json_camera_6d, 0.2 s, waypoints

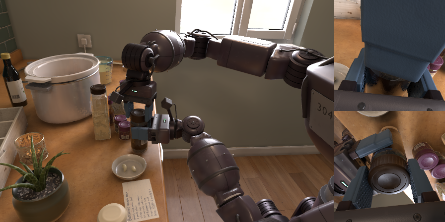R -85 8 704, -4 88 48, -95 -17 24, 51. L -93 53 726, -100 -3 4, 5 -48 88, 52. Camera 484, 4 -88 -48
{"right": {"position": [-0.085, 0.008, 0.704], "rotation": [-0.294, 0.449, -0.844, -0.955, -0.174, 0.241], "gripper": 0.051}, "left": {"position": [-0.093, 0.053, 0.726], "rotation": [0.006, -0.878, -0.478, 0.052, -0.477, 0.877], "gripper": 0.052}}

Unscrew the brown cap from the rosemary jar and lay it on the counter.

{"right": {"position": [-0.085, 0.008, 0.704], "rotation": [-0.069, 0.475, -0.877, -0.997, -0.063, 0.044], "gripper": 0.041}, "left": {"position": [-0.094, 0.052, 0.726], "rotation": [0.004, -0.877, -0.480, 0.084, -0.478, 0.874], "gripper": 0.043}}
